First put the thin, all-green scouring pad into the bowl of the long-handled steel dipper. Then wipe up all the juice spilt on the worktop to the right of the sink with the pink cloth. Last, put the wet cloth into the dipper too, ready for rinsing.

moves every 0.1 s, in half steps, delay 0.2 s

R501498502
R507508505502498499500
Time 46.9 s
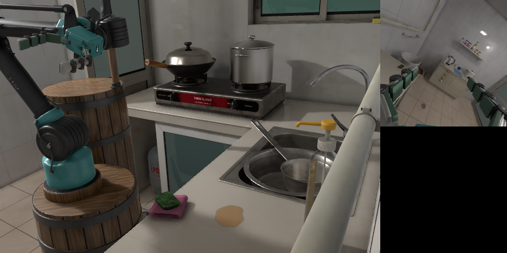C520 R414525432451511414418461542116

R518522509505492497495
R533544518511486495500
R546566527515480490490
R558582532519476489500
R561586535521476488497
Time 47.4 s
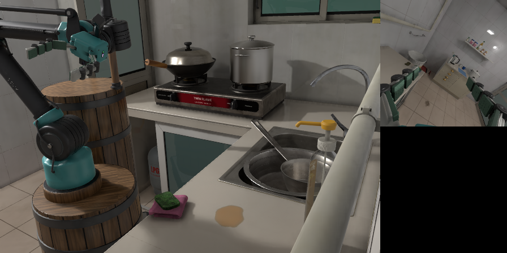C520 R421534435460519410413462531106

R563588534523474489500
R563590534523474489496
R562590537523474487500
R564588536523474487496
R564588536523472487500
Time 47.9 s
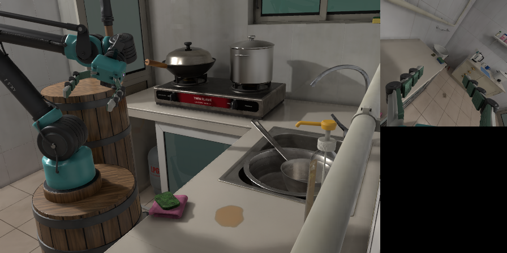C520 R437558444484539409405468504098

R564588536523472487496
R562590537525474488500
R563590539525474488496
R565588538523472487500
R563588539523472487497
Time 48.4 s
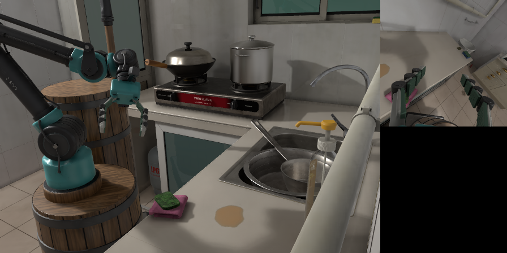C520 R454582453509556418405481476086

R562586537523474489500
R558582534523474489500
R550566529520478490500
R533548522514484493500
R519526513509490496500
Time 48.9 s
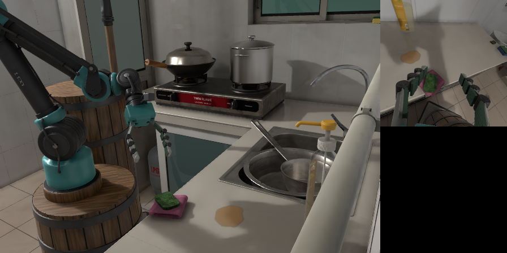C520 R469604462533567434412496453083

R507510505
hold
hold
hold
hold
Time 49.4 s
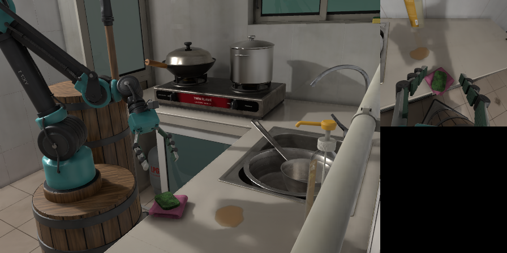C520 R472607464537569438414500449083

hold
R501496502
hold
hold
R500502500
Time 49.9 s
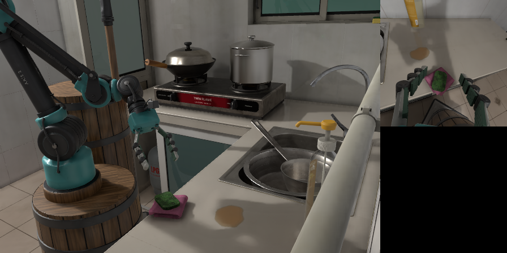C520 R472607464537569438414500449083

R501516497503500501500
R503534496504500503500
R505558493507500505500
R506576490510498506500
R506574488510498506500
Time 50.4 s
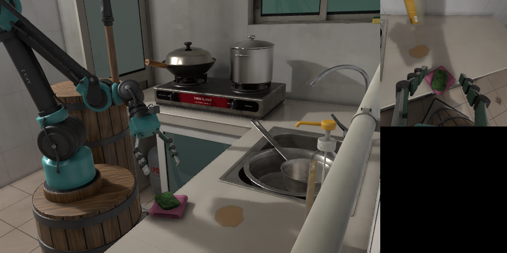C520 R472615463536571440414500449083

R505560491507500505500
R504548494506500504500
R505540496
R502532495
R502526495
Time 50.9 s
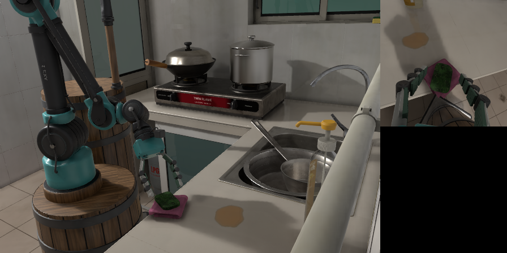C520 R474631460534576444415501448083

R501516497
hold
hold
R498498501501500502460
hold
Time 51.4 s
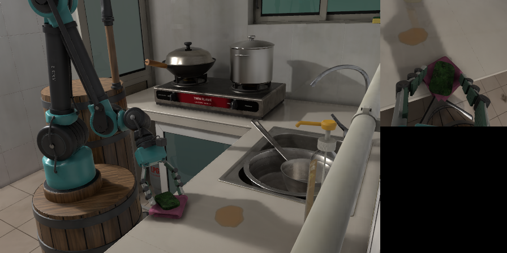C520 R474635460534576445415500448083

hold
hold
hold
hold
hold
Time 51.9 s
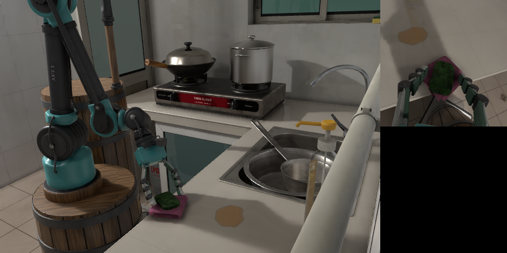C520 R474635459533576445415500448069

hold
R499498503500500500497
hold
hold
hold
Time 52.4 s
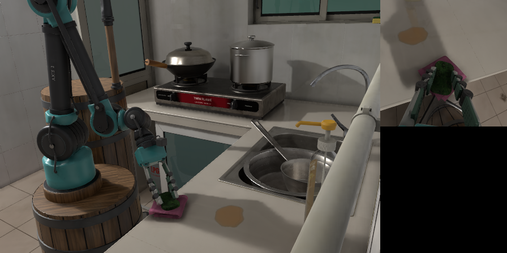C520 R474635460533576445415500448040

R500484500
R503470501
R509454505497498499500
R520444508496494495500
R534446515495490494500
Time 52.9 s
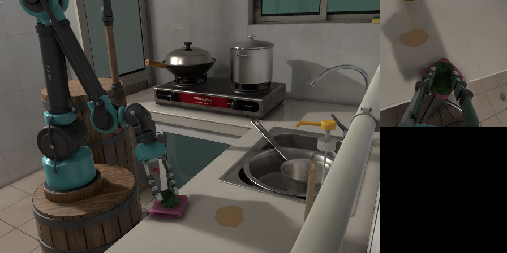C520 R475630460533576445415499448040

R544456517493486495500
R541468516493488495500
R528480511494492496500
R514490506496496497500
hold
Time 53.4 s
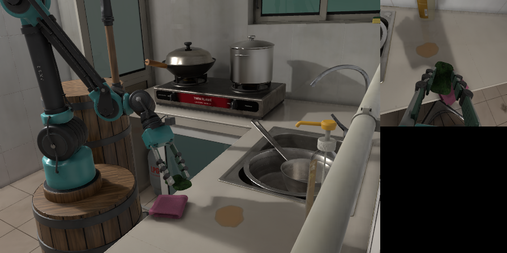C520 R484620464541572444420500440040

hold
hold
hold
hold
hold
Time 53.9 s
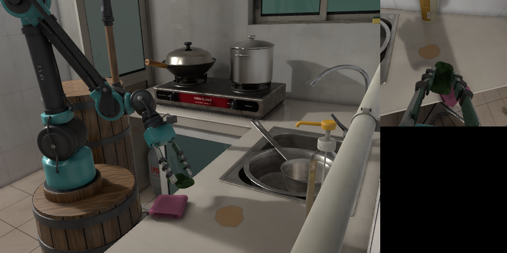C520 R485619464542572444420500440040

R515496508499496498500
R535494517498494496500
R559492527496490495500
R580492537496486495500
R591490543495484494500
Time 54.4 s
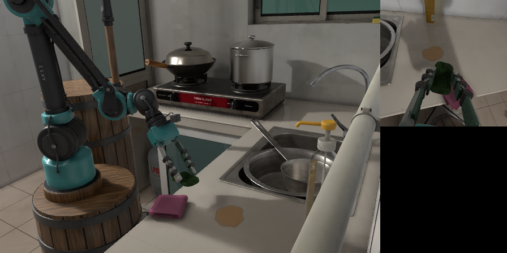C520 R492619467546570445423501436040

R594490544495484494500
R595490545495484494500
R597490545495482494500
R597490545496482495500
R595492545496484497500
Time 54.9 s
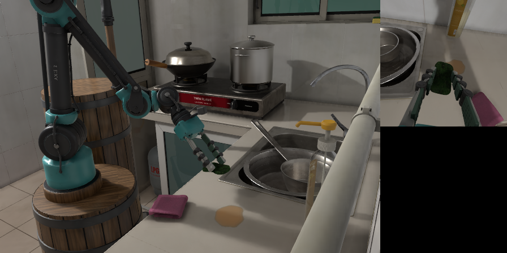C520 R517616478557564449433500426040

R595494545499484498500
R595496545500482500500
R595496545502482504500
R595498545503482505500
R594500544503482507500
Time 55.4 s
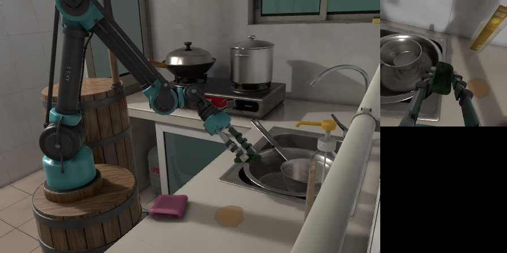C520 R544616490563564457445499417040

R592502544507482510500
R592504544508484512500
R592504544509484514500
R592508544507482514500
R591514541507484514500
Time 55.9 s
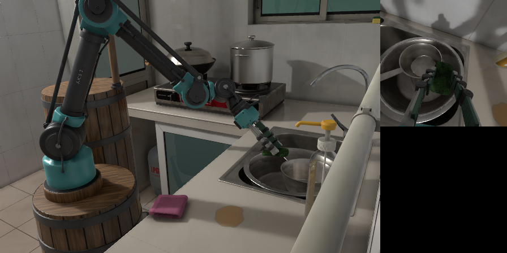C520 R570617502562573470458499409040

R588532535508486516500
R580550528510488515500
R564568518510490515500
R547584506507494514500
R535590499504498513500
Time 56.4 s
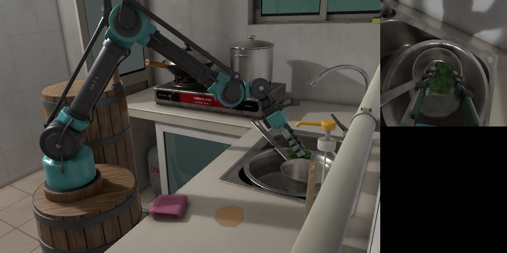C520 R592629510553583483469500405040

R524588495504498513500
R515572495503500510500
R511556495503500505500
R508544498502500504500
R505540497
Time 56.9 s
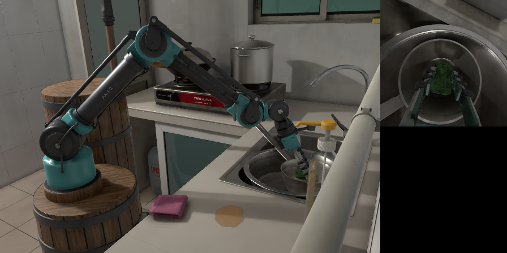C520 R599650509544588486470500405040

R504536498
R502528499500500500527
R500514500
hold
hold
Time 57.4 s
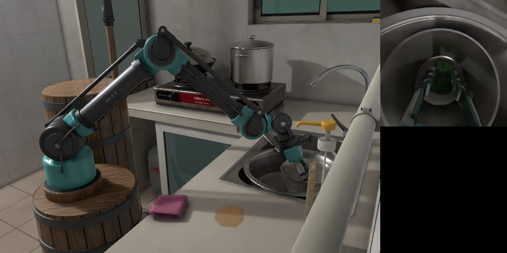C520 R600659508544589486470500405040

hold
hold
hold
hold
hold
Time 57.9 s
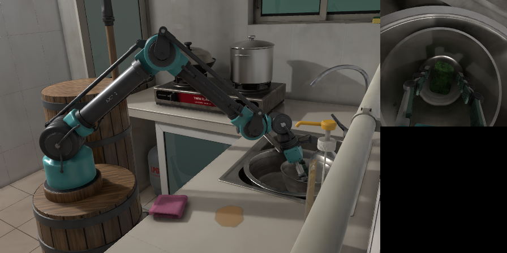C520 R600659508543589486470500405067

hold
hold
hold
R497496499
hold
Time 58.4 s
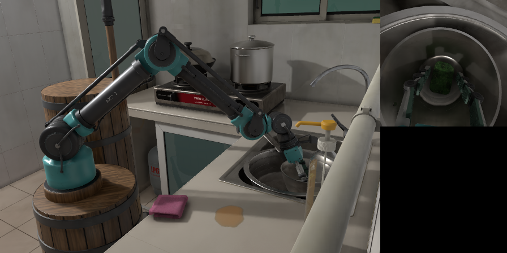C520 R600659508543589486470500405067

hold
R498496501
hold
R496494502
R496478502
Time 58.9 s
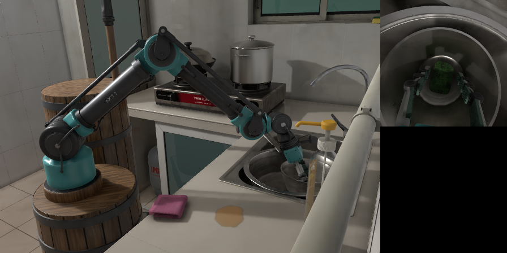C520 R600659508544589486470500405067

R495456503
R487428504499500498500
R478406506499500494500
R473394509497500490500
R469392506497500488500
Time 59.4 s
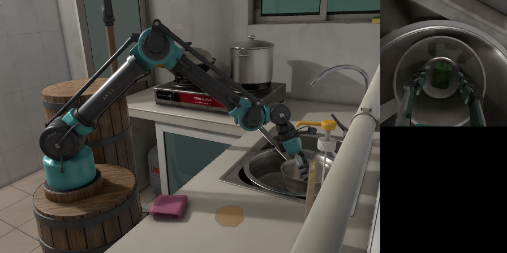C520 R598646509545588486470500405067

R458396500494504487500
R443404492492510484500
R425420483491516482500
R413438471490522480500
R404456462489526481500
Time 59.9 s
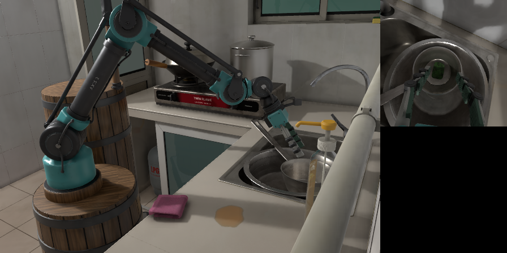C520 R585620508554581478464499407067

R400470457488530484500
R397476456488530484500
R397480456490530485500
R396482454491532486500
R396486454493532490500
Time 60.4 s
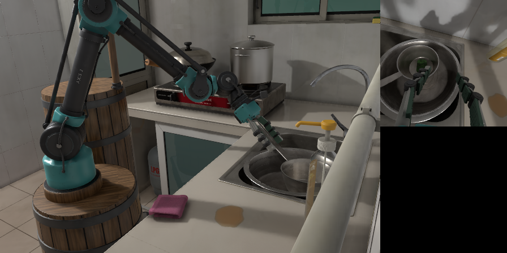C520 R558612497558569457441498419067

R396488454495532494500
R396492454497532495500
R396494454500532496500
R393496454502532499500
R392498454503532501500
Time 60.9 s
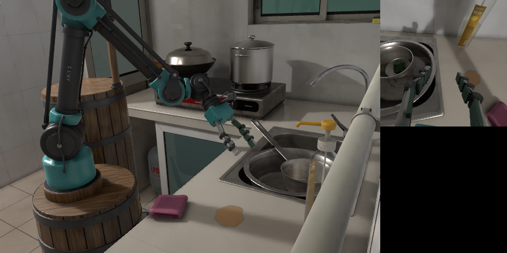C520 R531610485548564440421501439067

R392500454505532502500
R394504455506534504500
R394504455507534505503
R394506455510532506500
R392506456510532506500
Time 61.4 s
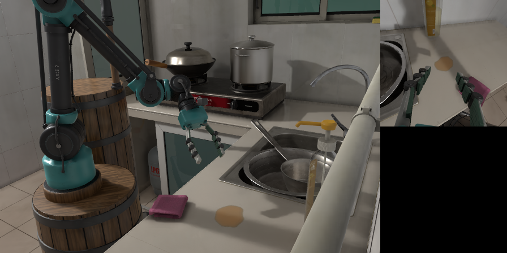C520 R503611473528567432407502464067

R398504458510530506500
R407504463509528505500
R426502471506522504500
R451502481504516503500
R476500492
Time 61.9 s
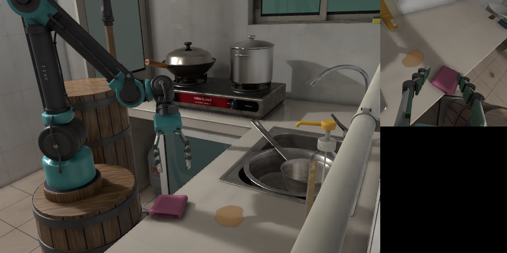C520 R478612463509574433401501488070

hold
hold
R500498500
hold
hold
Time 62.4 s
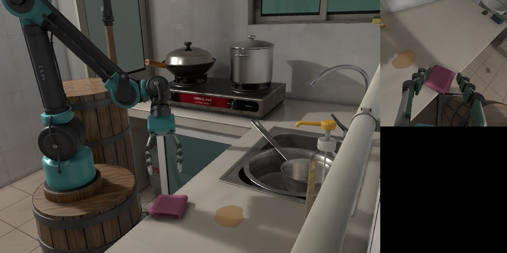C520 R475613462506574434400500491070

hold
R500500500
hold
hold
hold
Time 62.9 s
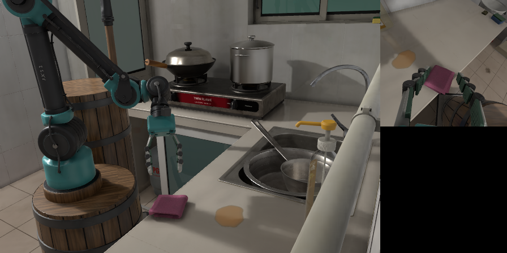C520 R475613462506574434400500491070

R501514497500498500500
R501534493501496502500
R504556489503492501500
R503570488504490500500
R503566488503492501500
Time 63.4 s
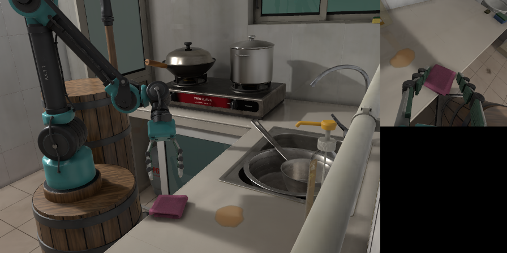C520 R475620460508575434401500488070

R502554490503494501500
R501544493
R498538496
R499532498
R501526497
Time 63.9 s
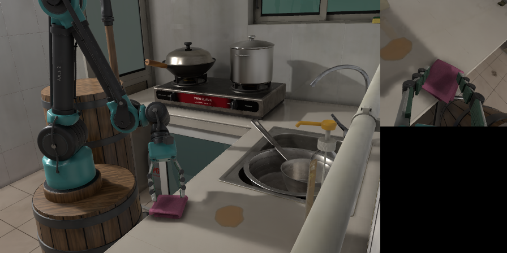C520 R476635458511576436401500483070

R499516498
hold
hold
R500498500500500500490
R500498500500500500490
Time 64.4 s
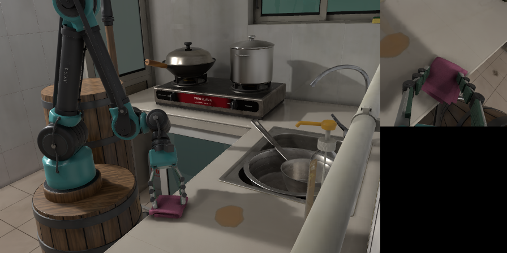C520 R476639457511576436401500483070

R498498501500500500490
hold
hold
R498500501500500500490
hold
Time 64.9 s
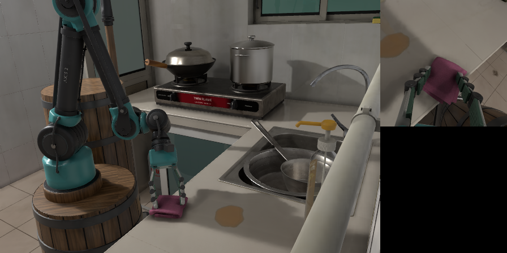C520 R476639457511576436401500483060

hold
R500498500
hold
hold
hold
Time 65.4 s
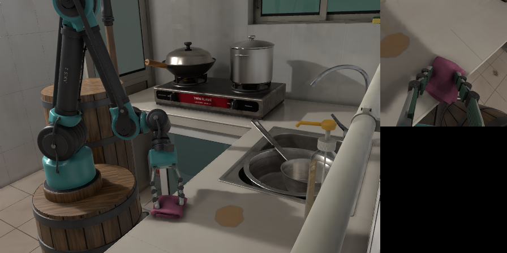C520 R476639458511576436401500483056

R498500501500500500490
R498498501
R499496503500500500490
R497496504500500500490
R496498502500500500490
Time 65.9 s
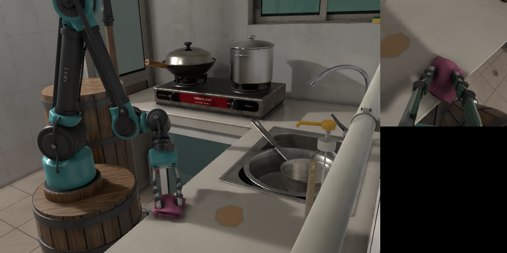C520 R476638458511576436401500483041

R498498501
hold
R498498501500500500490
R498498501502500499490
R498498501502500499490
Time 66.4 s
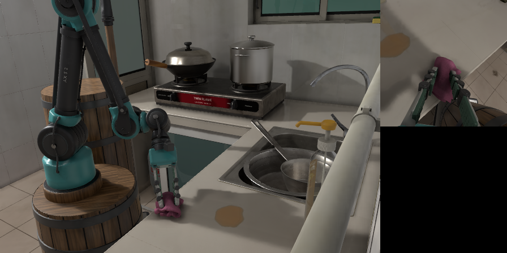C520 R476638458511576436401500483027

hold
R501498502
hold
hold
R500498500500500500490
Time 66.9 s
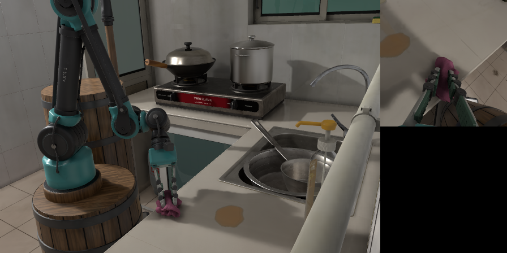C520 R476638458511576436401500483020

R498498501500500500490
R498500501500500500491
R498500501500500500492
R500498500500500500492
R500498500500500500492
